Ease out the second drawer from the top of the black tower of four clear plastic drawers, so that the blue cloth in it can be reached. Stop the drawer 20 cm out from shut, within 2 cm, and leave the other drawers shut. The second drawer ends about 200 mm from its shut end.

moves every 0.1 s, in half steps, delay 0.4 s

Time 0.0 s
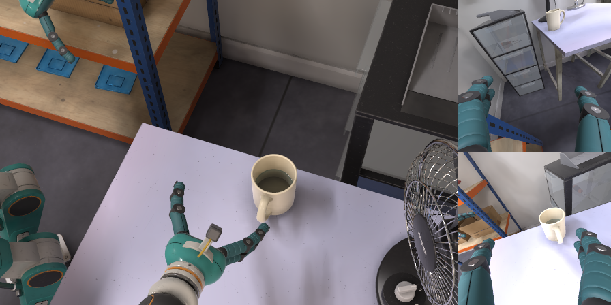C560 R483732356528544585586528457126t500425646i512574647m488574647e406742285 L415752473582542461447529420126t500575645i512426647m488426647e331675536

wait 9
R501500502t500501500i500499500m500499500
R503498514497498499500t500509500i500491500m500491500 L502498499
R507494532492496497500t500512500i500488500m500488500 L504494498501502502500
R511490553484494495500t500511500i500489500m500489500 L506490495499506503500
R513490570478494493500t500508499i500490499m500490499 L510486493499506503500
R515490582471496492500t500506500i500489500m500489500 L512484494500508504500
R516490588467500492500t500506500i500489500m500489500 L513480491501510506500
R515492582466506490500t500506500i500488500m500488500 L515476490501510506500
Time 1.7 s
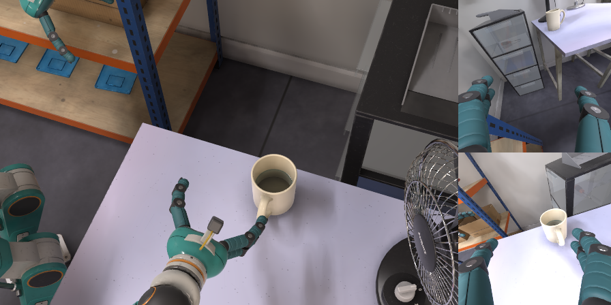C560 R485731361527548584587525458111t500435646i512563647m488563647e412738285 L416751472581543460446529421126t500575645i512426647m488426647e331675536

R512496572467510488500t500507500i500489496m500489496e573416528 L516476487501512506500
R512498563468512490500t500508500i500489492m500489492e572426540 L518474486499514507500
R513502556468514490500t500508500i500487485m500487485e572456558 L519474488499512507500
R511506553469514489500t500509497i500495493m500495493e569484575 L519474488501512506500
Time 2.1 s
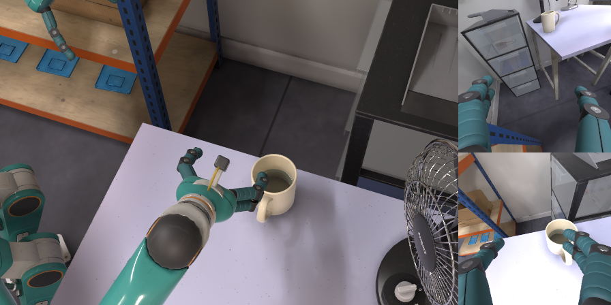C560 R488730379528564572589511456091t500443646i512551647m488551647e429722288 L418747470577546455440527425126t500575645i512426647m488426647e331672535

R511508553469514489500t500509493i500496493m500496493e568496584 L519474488501512506500
R512512550467514488500t500509490i500498496m500498496e564502591 L517478489501512506500
R513514547468514485500t500508489 L515480490501510506500
R514516545468512485500t500504494 L513482491500508504500
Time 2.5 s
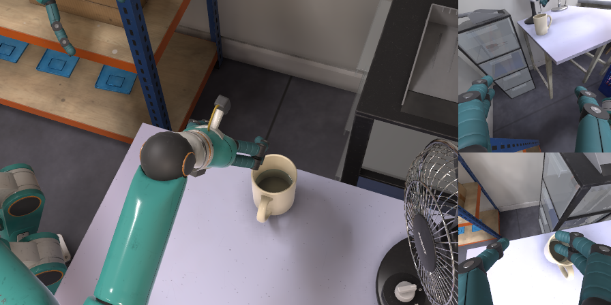C560 R491730392539577550585491447065t500452646i512534636m488534636e445711300 L422741467569550448432523431126t500575645i512426647m488426647e332669534

R515520542469510487500t500502495 L512484492499508503500
R515524542468508485500t500502496 L507488496499506503500
R516528544466506486500t500502501i500498499m500498499e527482585 L504492498
R518530540466502486500t500500502i500501500m500501500e523464576
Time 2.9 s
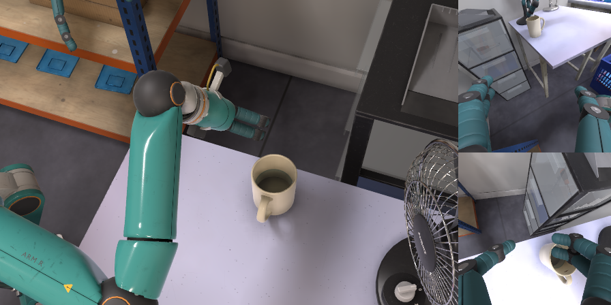C560 R494733401550582529578472444052t500463636i512532631m488532631e455712315 L425737465563553444426521436126t500575645i512426647m488426647e334668534

R522534538467498483500t500501500i500500499m500500499e518462570
R521538537468494485500t500501497i500501500m500501500e511468566
R523540536469490487500e507470562
R524542533469484489500e504476556
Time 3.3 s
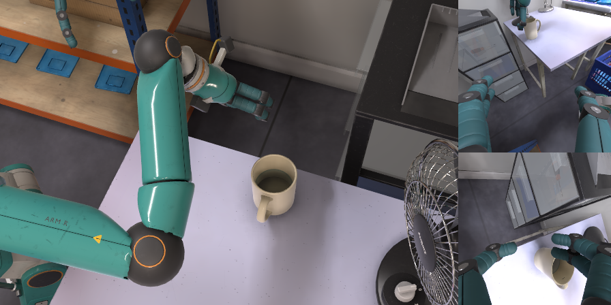C560 R499739411561579502570448451048t500466632i512531630m488531630e464708339 L427734463559554441423519440126t500575645i512426647m488426647e336668534

R524542530470480490500
R523540528471478492500
R525540528474476493500
R523540524475476495500
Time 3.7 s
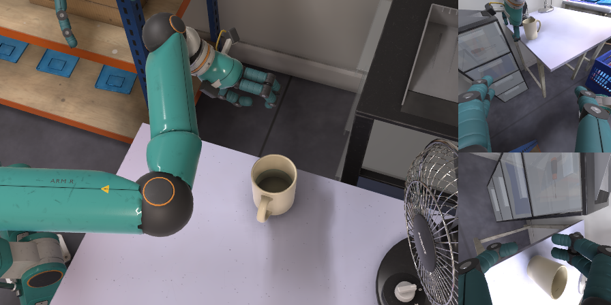C560 R504747419569571487565430470047t500467630i512532630m488532630e466702353 L427734463560554441423519440126t500575645i512426647m488426647e336668534

R523540522475474495500
R523538522476472497500
R522536520477470498500
R522536520479470497500
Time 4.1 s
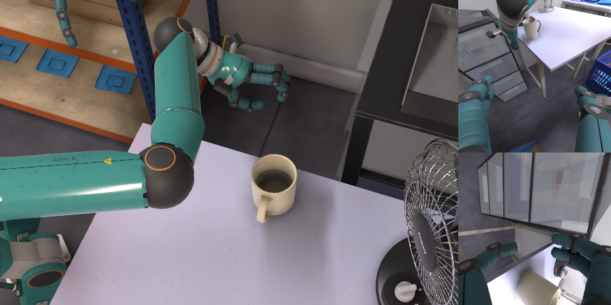C560 R510756425576564485564423497047t500467630i512532630m488532630e465704361 L427735463560554441423519440126t500575645i512426647m488426647e335669534

R522536520479470499500
R523534518478470500500
R522532516479470502500
R520532517480470501500
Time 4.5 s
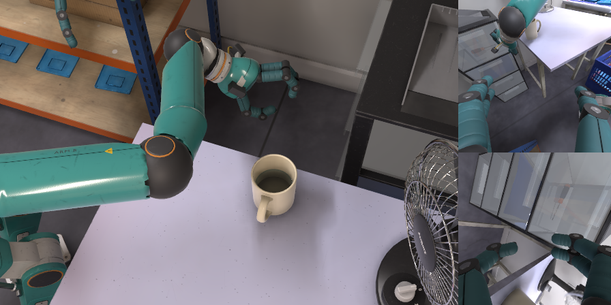C560 R515764430580560490560424524047t500467630i512532630m488532630e464706364 L427735463560554441423519440126t500575645i512426647m488426647e335669534

R520532517480470501500
R520530517479470502500
R522528516479470504500
R521528514479468504500
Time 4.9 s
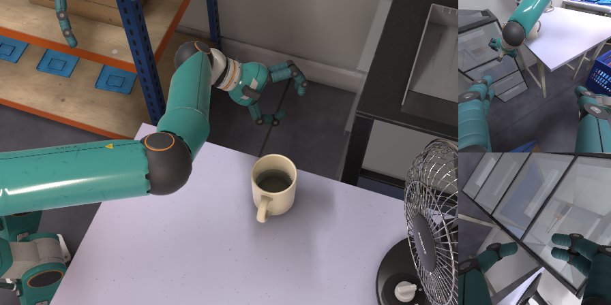C560 R519771433581559497553429547047t500467630i512532630m488532630e464707366 L427735463560554441423519440126t500575645i512426647m488426647e335669534

R521528514479468504500
R519528515481470503500
R519526515481472503500
R518524513481474503500
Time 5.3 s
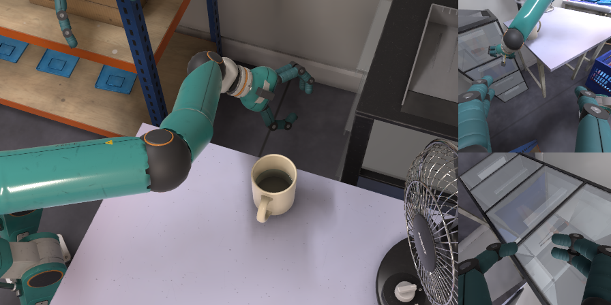C560 R524778438579561507539441571047t500467630i512532630m488532630e463709368 L427735463560554441423519440126t500575645i512426647m488426647e335669534

R514518511485476501500
R510514506489484501500
R507510505494490501500
R504504503496494502500
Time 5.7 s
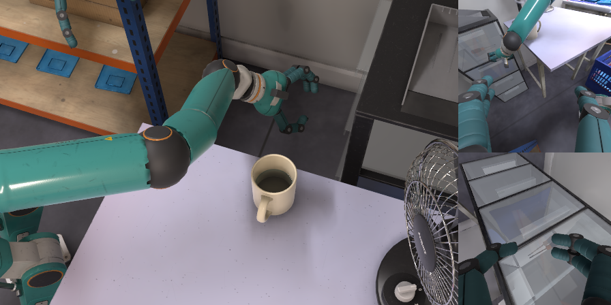C560 R529785441575565515523454586047t500467630i512532630m488532630e463710371 L427735463560554441423519440126t500575645i512426647m488426647e335669534

hold
hold
hold
hold
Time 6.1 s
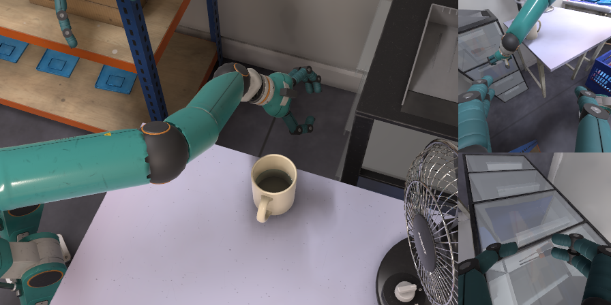C560 R531787443572566519513460591047t500467630i512532630m488532630e462711373 L427735463560554441423519440126t500575645i512426647m488426647e335669534

R500498500 L500498500
Re504504495 Le497502499
R501498502e507506492 Le495510498
Re511508490 Le490518498
Re512508489 Le488522499
Re512510487 Le487528500
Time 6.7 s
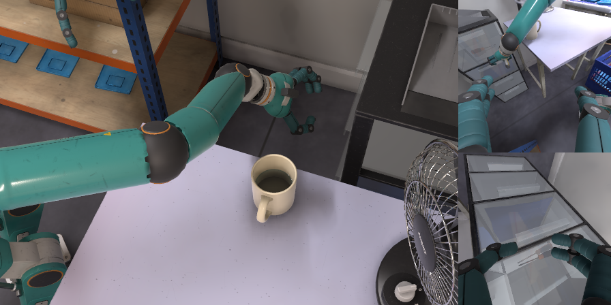C560 R531787443572567519513461591047t500467630i512532630m488532630e463711372 L427734463560554441423519440126t500575645i512426647m488426647e335669533

Re512510487 Le486532503
Re512512487 Le487536502
R500500500e510512488 Le488540504
Re509512491 L501500497e489540505
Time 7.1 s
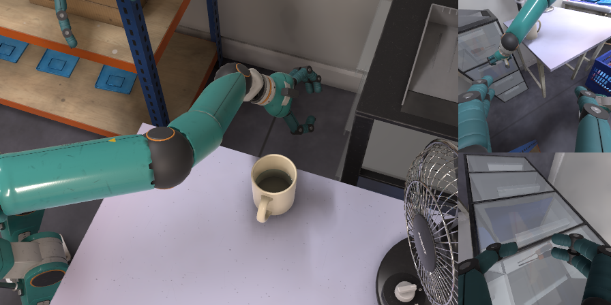C560 R531787443572567519513461591047t500467630i512532630m488532630e465713370 L427734463560554441423519440126t500575645i512426647m488426647e333673533

R500498500e507510492 Le493534504
R500502500e505510493 L500502500e496530505
R500502500e504508495 Le497522504
hold
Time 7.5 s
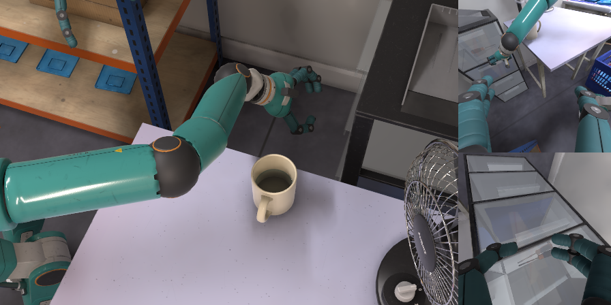C560 R531787443572567519513461591047t500467630i512532630m488532630e467716368 L427734463560554441423519440126t500575645i512426647m488426647e330682534

hold
hold
hold
hold
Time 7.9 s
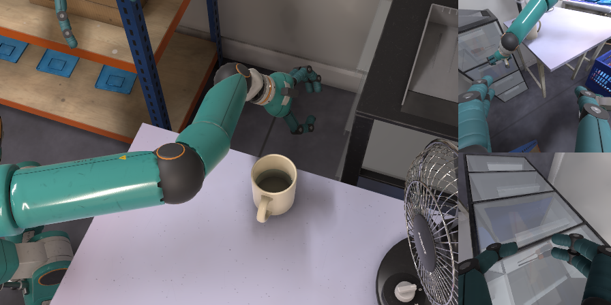C560 R531787443572567519513461591047t500467630i512532630m488532630e468717367 L427735463560554441423519440126t500575645i512426647m488426647e329686535

Re499484507
Re498470519
Re497466520
R500498500e495466521
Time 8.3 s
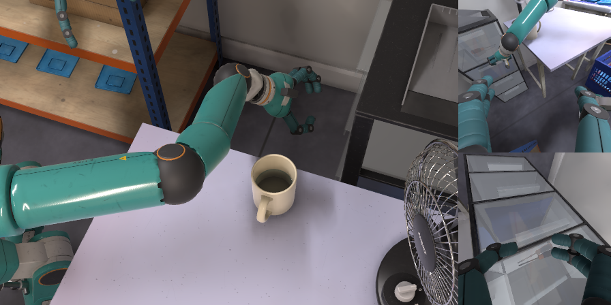C560 R531788443572567519513461591047t500467630i512532630m488532630e468717367 L427734463560554441423519440126t500575645i512426647m488426647e329686535

Re494468523
Re491466527
Re491470522
hold
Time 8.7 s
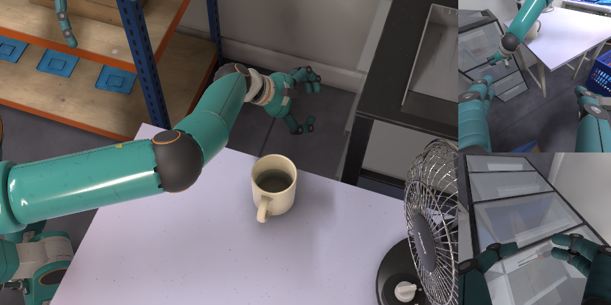C560 R531788443572567519513461591047t500467630i512532630m488532630e467710370 L427734463560554441423519440126t500575645i512426647m488426647e329687535

hold
hold
hold
R512512496502500499500
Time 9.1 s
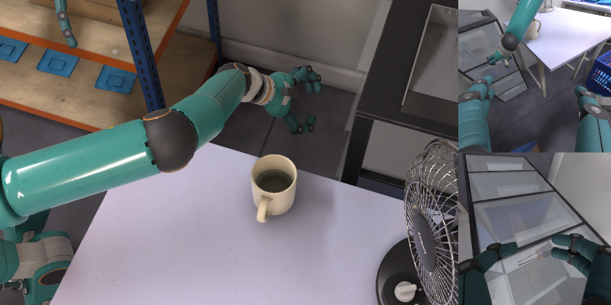C560 R531788443572567519513461591047t500467630i512532630m488532630e466705375 L427735463560554441423519440126t500575645i512426647m488426647e329687535

R524522490
R530530485501498497500
R534534483503498496500
R538538483503498496500
